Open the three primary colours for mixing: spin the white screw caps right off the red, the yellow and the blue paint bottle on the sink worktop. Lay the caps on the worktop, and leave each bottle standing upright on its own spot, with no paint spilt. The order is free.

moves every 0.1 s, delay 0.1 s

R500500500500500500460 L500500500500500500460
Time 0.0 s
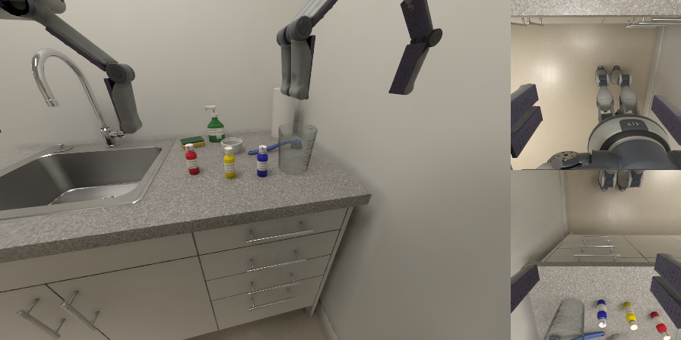C531 R526506299500600500402500479120e578481271 L453514287500600500598500521120e413483239

R500502503500508500460 L503502504501501500460
R500504507500521500460 L506506509503502500460
R499508513500531500500e497500501 L513513518506503499500
R499512519500535500460e496501504 L519520527510505498460
R498516526500536500461e494502507 L526526537516509498475e499508514
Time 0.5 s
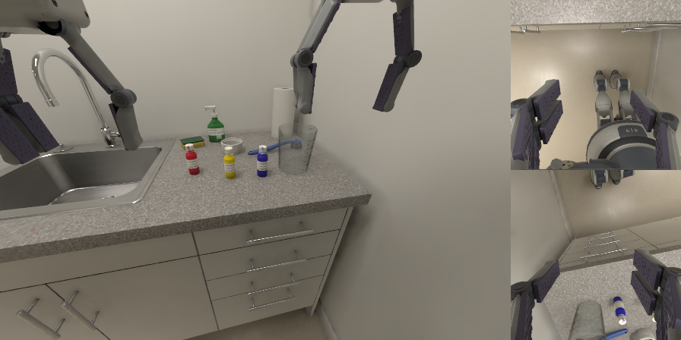C531 R526508302500600500400500506079e578481270 L456517291500600505598499519068e414483240

R498519532500536500500e492502508 L531530545522512497500e495514518
R498522536501535500500e490503511 L534533549527515496500e491517518
R498524538501535500500e488505512 L535535552530517495500e490518515
R498523538501536500500e486505513 L536533552532518494500e490516513
R498523537501536500500e485507514 L536533551533518494500e492518515
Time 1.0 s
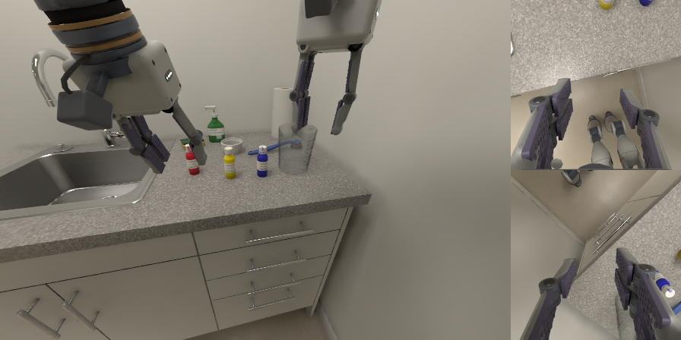C531 R525518318500600500420501560046e573482275 L471532313509591540600492495057e413489248

R497522537501535500500 L536532551533518494500e494519517
R497524538501535500500 L536534550532518495500e500523524
R498523538501535500500 L536533548530517495500e504528529
R498523537501536500500 L535534546526516495500e506538535
R498521534501536500500 L531533541521513496500
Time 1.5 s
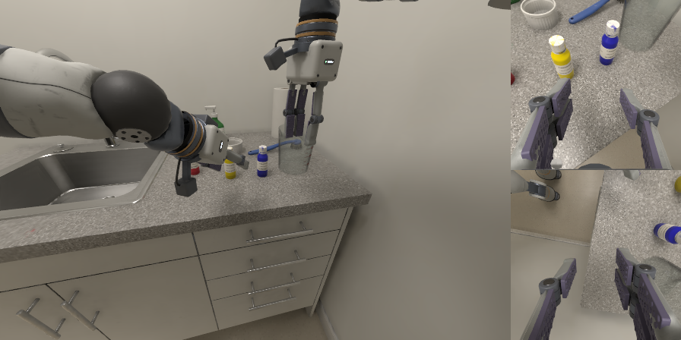C531 R524528335500600499467501594046e565486283 L487547337531561573593496464057e412498259

R497519530501536500500 L525529537516509497500
R498513523501535500500 L518520528510505498500
R499510516501535500500 L512515520
R499506510501527500500 L506510512
R499503505501515500500 L502505506
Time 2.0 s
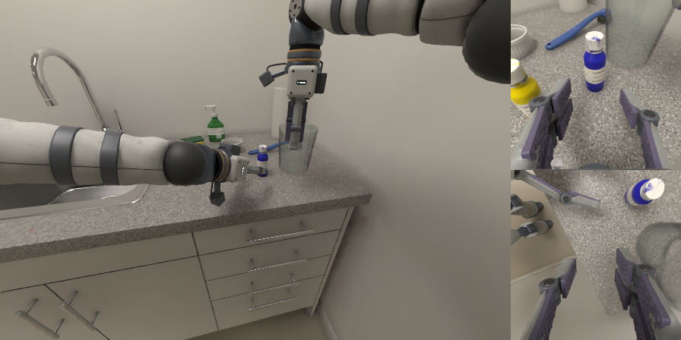C531 R523535346500600499524500597046e555492289 L497558351541546579589500453057e417513271

hold
L500500500501500500500
R501500500
hold
hold
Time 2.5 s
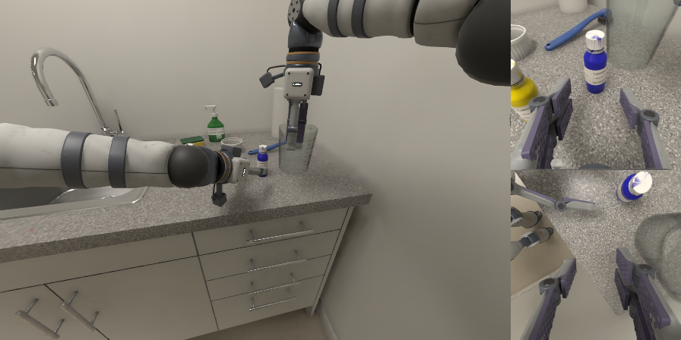C531 R523536347500600500532500595046e554492289 L497559352541545579589500453057e418515272

L506503511
L512507523
L518511533
L519511536
L516509530
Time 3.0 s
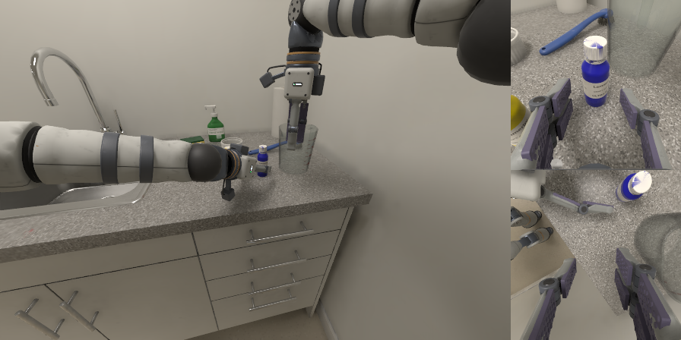C531 R523536347500600500531500595046e554492289 L501561359541546579588500453057e424517275

L512506522
L506504511
L502501505
hold
hold
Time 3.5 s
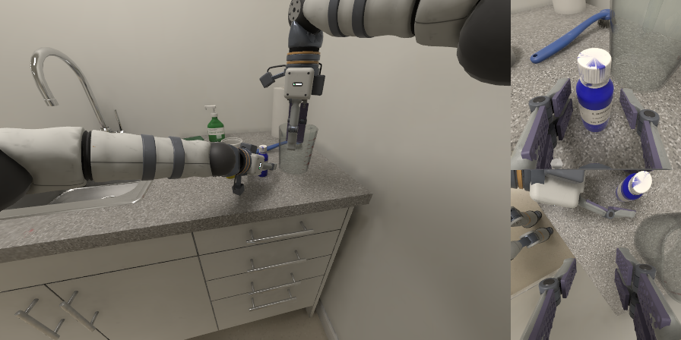C531 R523536347500600500531500595046e554492289 L506564368541545579588500453057e433520279

hold
L500500500500500500465
hold
hold
hold
hold
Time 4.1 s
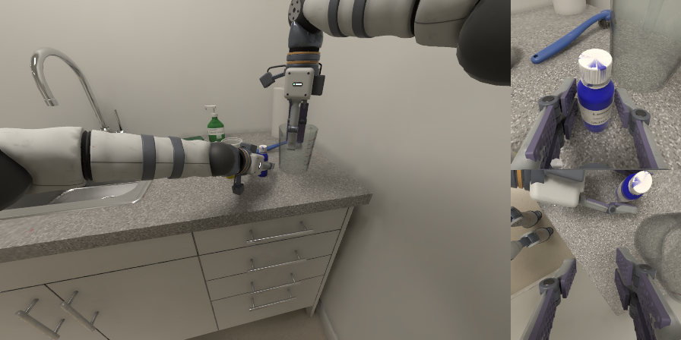C531 R523536347500600500531500595046e554492289 L506564368541545579588500453034e433520279

hold
L501497499
L502491498
L508485491500502500500
L516484481500506500500
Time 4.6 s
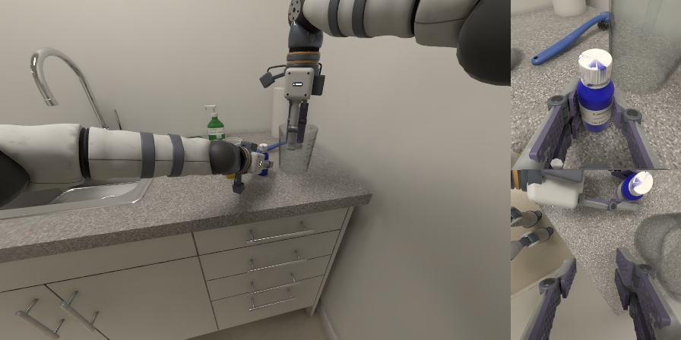C531 R523536347500600500531500595046e554492289 L506563368541545579589500453032e433519279

L525487471500511500500
L529491465500515500500
L529496465500516500500
L527499468499516500500
R500502500 L522500475499515499500
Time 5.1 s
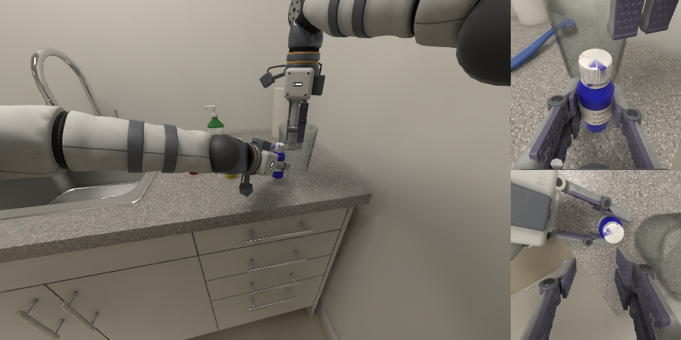C531 R523536347500600500531500595046e554492289 L518557354555545570578501438032e432514277

R500506500 L516500482500513500500
R500510500 L509501490500509500500
R500513500 L504500495500505500500
R500511500
hold
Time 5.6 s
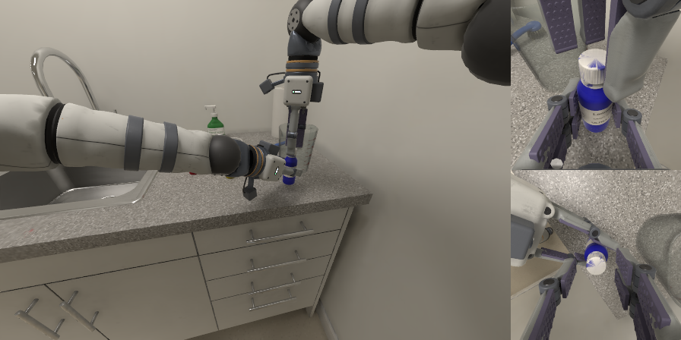C531 R523540347500600500531500595046e556492289 L524557347566545560567500426032e433511276

R500502500
hold
hold
R500500500500500500467
hold
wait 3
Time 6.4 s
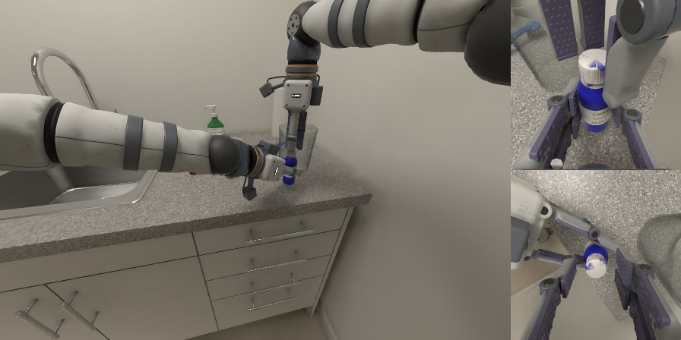C531 R523541347500600500531500595042e556492289 L524557347566545560567500426032e433510276

hold
hold
L500500500
R500500500500492500500
R500500500500478500500
R500500500500460500500e506505505
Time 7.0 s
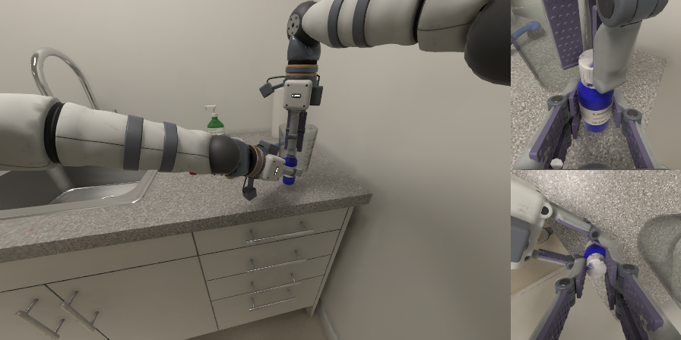C531 R523541347500600500530500595022e556492289 L524557348566545560568500426032e433510276

R499500500500446500500
R500500499500438500500
R499501499499436500500
R500500500499436500500e505508505
R499499500499436500500
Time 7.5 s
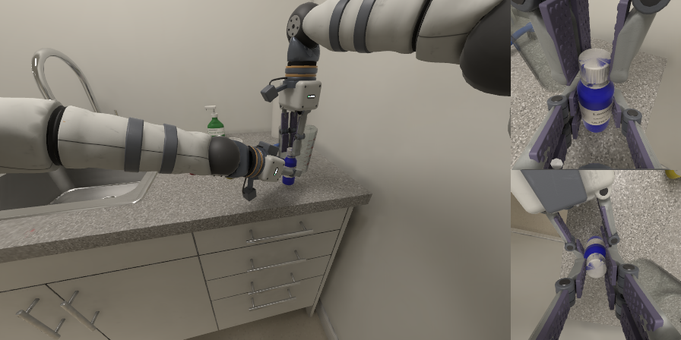C531 R523541348500600501459500591022e559495291 L523558348566545560567500426032e433511276

R500500500500435500500
R500500499500436500500
R500500499500436500500e505507506
R499500499500436500500
R499500500499435500500
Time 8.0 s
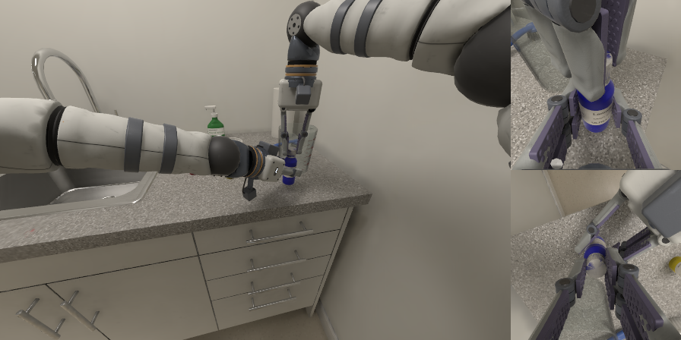C531 R523541348500600501400500501022e561497293 L523558348566545560567501426032e433511276

R500501500499435500500
R499500500500435500500
R500499499500436500500e505507503
R500499499500436500500
R500500499500436500500
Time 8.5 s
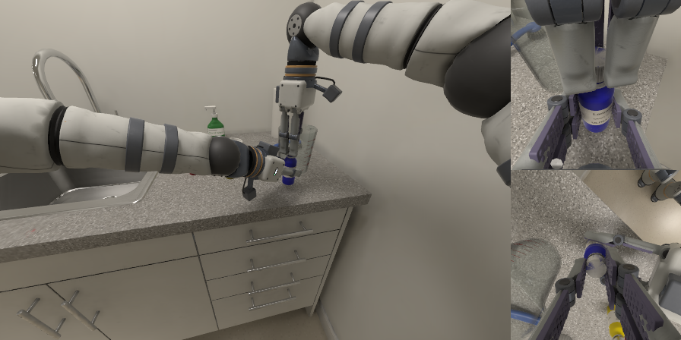C531 R523541348500600500450501414022e562500295 L523558348566545560567501426032e433511276

R500499500500436500500
R500499500500436500500
R500498500500436500500e501506504
R500498500500435500500e500502502
R500497499500435500500
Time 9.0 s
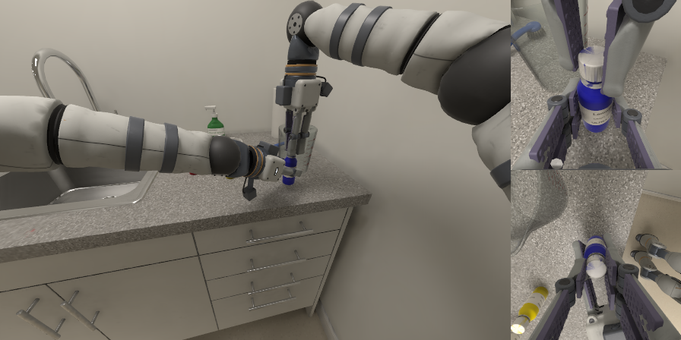C531 R523540348500600500549500413022e562503296 L523558348566545560567501426032e433511276

R500497500500436500500
R499498500500437500500
R500497500500439500500
R500497500500452500500
R500499500500473500500
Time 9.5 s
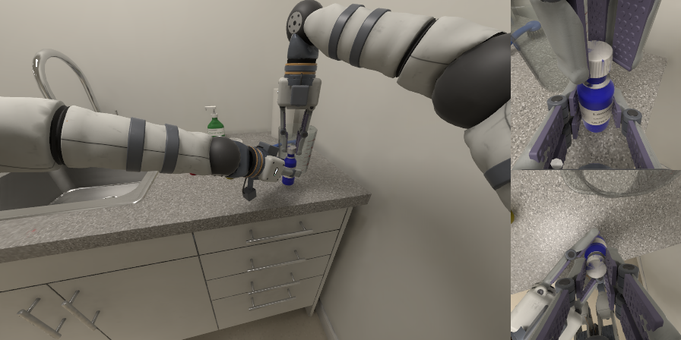C531 R523540348500600500600500498022e562504297 L523558348566545560567500426032e433511276

R500500500
hold
hold
R500493500 L500500500500500500507
R500488500500503500500
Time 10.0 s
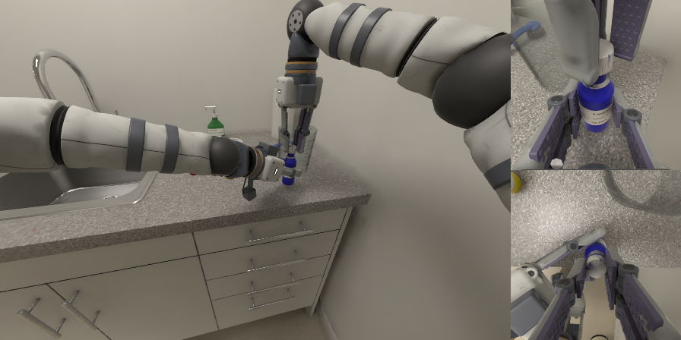C531 R523539348500600500598500522022e562504297 L523558348566545560567500426032e433511276

R499488500500514500500 L497500504500497500500
R500495500500527500500 L493500508500494500500
R500499500500535500500 L486500516500490500500
R501501500500537500500 L480500523500488500500
R506503497500537500500 L475500530500486500500
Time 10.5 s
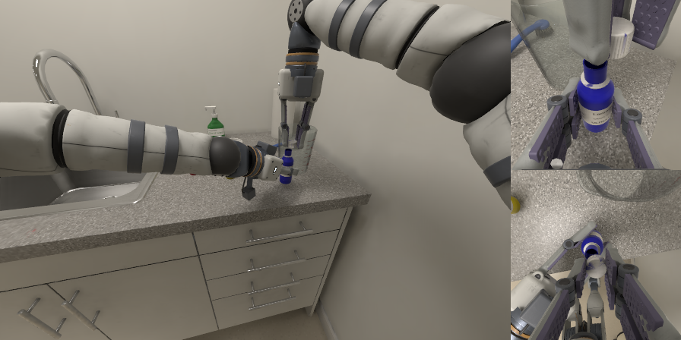C531 R523536348500600500600500494022e560502296 L521558351562546564572500431032e432513277

R512510494500537500500 L472502533500486500500
R515525493500538500500 L473505532500486500500
R512540494499538500500 L477508528501487500500
R507548496499537501500 L483511521501490500500
R504549498499538501500 L488512515501493500500
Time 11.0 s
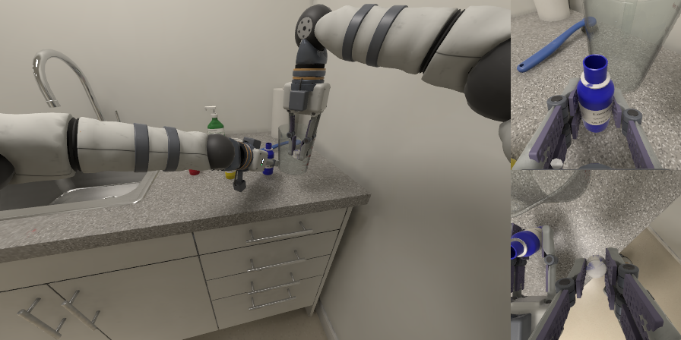C531 R527544346501600501578500438022e569501295 L509560365547546576585500448032e433517278

R502544499500537501500e513512504 L494511507500496500500
R501539500500537500500e508512504 L497509503
R500532500500529500500 L499506500
R500524500500521500500
R500517500500511500500
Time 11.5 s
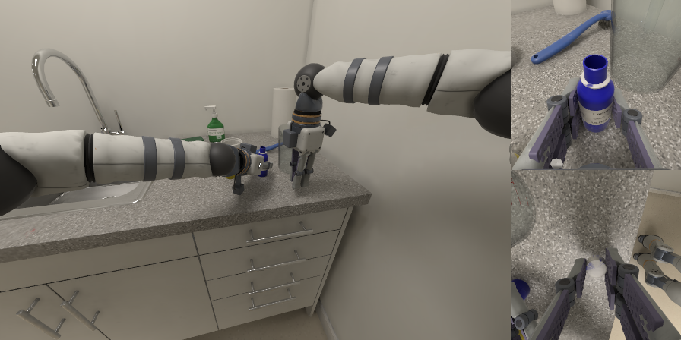C531 R528564345500600500531500405022e575506296 L506564369541545579589500454032e433522280

R500512500
hold
hold
R500500500
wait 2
R500500500500500500524 L500500500500500500526
hold
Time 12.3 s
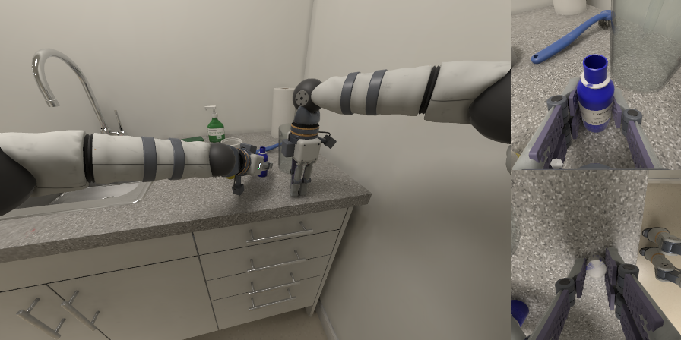C531 R528570345500600500522500402022e575508297 L506564369541545579589500454032e433522280

hold
hold
hold
hold
hold
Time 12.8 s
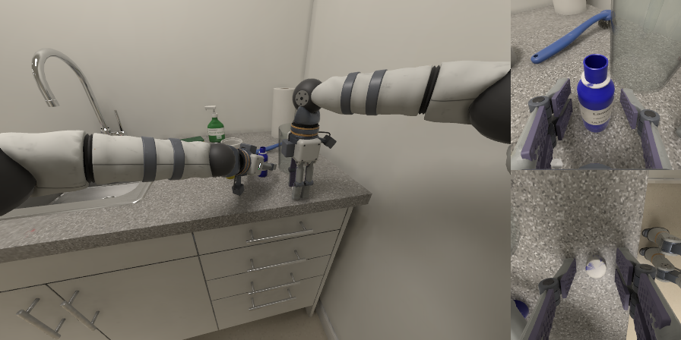C531 R528570345500600500522500402046e575508297 L506564369541545579589500453058e433522280

hold
R500495500500502500500 L498499497
R500485500500504500500 L495498490
R499469500500517500500 L490496480
R499454500500538500500 L485495470500499500500
R494442500500555500500e480475490 L480493462500497500500
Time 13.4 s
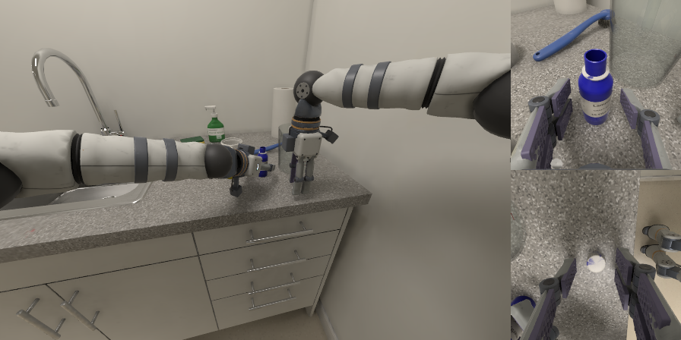C531 R528566345500600500518500402046e574505296 L505564366541545579589500454058e429521278

R485438500500563500500e469475490 L476492456500494500500
R472445499500564500500e457480494 L470492456500492500500e467488481
R458460499500564499500 L463493460499490500500
R454475498500560499500 L456495472499490500500
R459490499500552500500 L451497488499490500500
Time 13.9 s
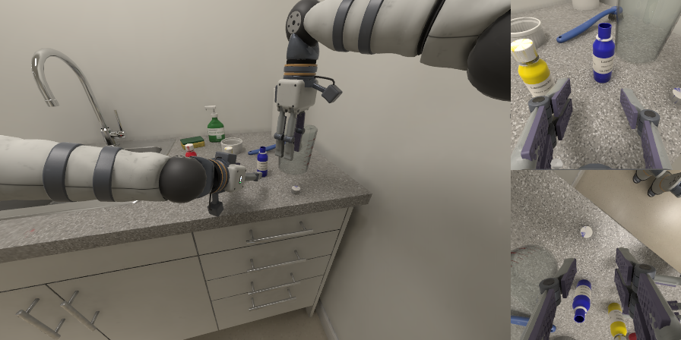C531 R519539345500600500427500432046e559495291 L492560346533545583593500463058e413516270

R473498500500546500500 L458500504499491500500
R487501501500543500500 L473500516499492501500
R496500500500534500500 L489500517500494501500
R500500500501520501500 L497500511
hold
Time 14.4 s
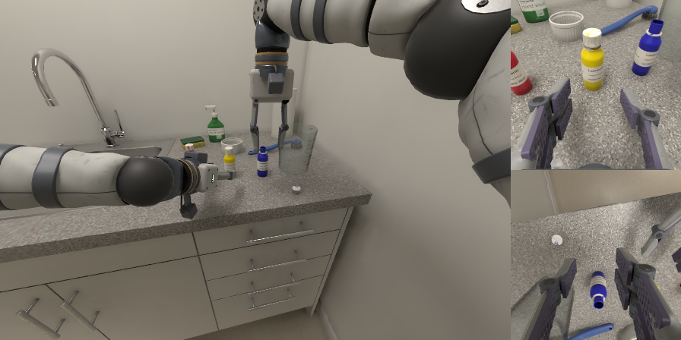C531 R508536344501600500400501501046e545495290 L476559346522545586597500475058e406516265

R500500500500501500500
hold
hold
R500500500500515500500 L503503512
R500500500500532500500e500500500 L506507525
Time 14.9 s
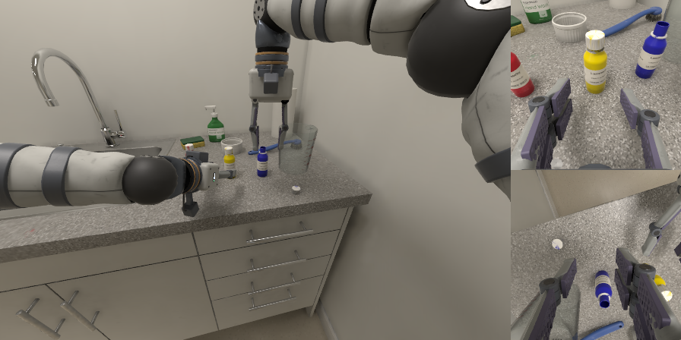C531 R508536344500600500400500507046e545494290 L476559347521545587597500476058e407516266

R500500501500549500500 L509511537
R501501501500556500500 L510511540
R500500500500555500500 L508510533
R500500499500546500500 L506507523
R500499500500528500500 L503503512
